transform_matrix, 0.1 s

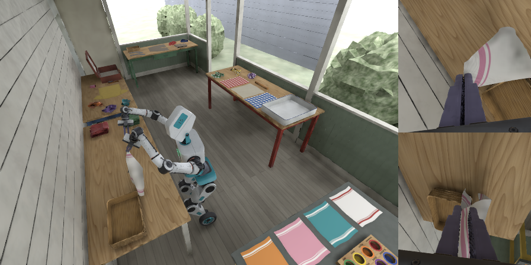R 548 -231 393, 16 54 -83, -98 1 -18, 13. L 525 44 494, 45 -35 -82, -75 35 -56, 2. Base. Camera 295 1222 1506, -21 -74 -64, -95 32 -5
right matrix: 0.087 -0.983 0.162 0.548 -0.842 0.015 0.539 -0.231 -0.532 -0.183 -0.827 0.393; gripper: 0.013
left matrix: -0.485 -0.750 0.449 0.525 -0.868 0.349 -0.354 0.044 0.109 -0.561 -0.820 0.494; gripper: 0.002
base: 0.000 0.000 0.000

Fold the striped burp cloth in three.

right matrix: 0.066 -0.991 0.117 0.543 -0.801 0.018 0.598 -0.231 -0.595 -0.133 -0.793 0.379
left matrix: -0.570 -0.693 0.441 0.518 -0.815 0.410 -0.409 0.041 0.103 -0.593 -0.799 0.499; gripper: 0.005
